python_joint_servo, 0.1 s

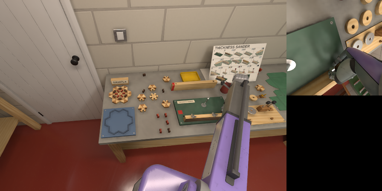R joints 14 81 251 -13 -104 29, 646 -167 47, -74 33 -59, 29 -64 -72, 3, tips 15 32 122, 16 64 122, 6 37 87, -8 31 78, -18 32 70. Torso joints 699. Base. Camera 27 195 831, 57 20 -80, 33 -94 0
arm.servo_j([0.241, 1.422, 0.251, -0.225, -1.811, 0.514])
arm.gripper.move(0.003)
arm.move_thumb(0.015, 0.032, 0.122)
arm.move_index(0.016, 0.064, 0.122)
arm.move_middle(0.006, 0.037, 0.087)
arm.move_ring(-0.008, 0.031, 0.078)
arm.move_little(-0.018, 0.032, 0.070)
torso.move(0.699)
base.move(0.000, 0.000, 0.000)

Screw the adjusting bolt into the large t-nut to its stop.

arm.servo_j([0.241, 1.422, 0.251, -0.225, -1.811, 0.515])
arm.gripper.move(0.002)
arm.move_thumb(0.015, 0.033, 0.122)
arm.move_index(0.016, 0.063, 0.123)
arm.move_ring(-0.008, 0.031, 0.077)
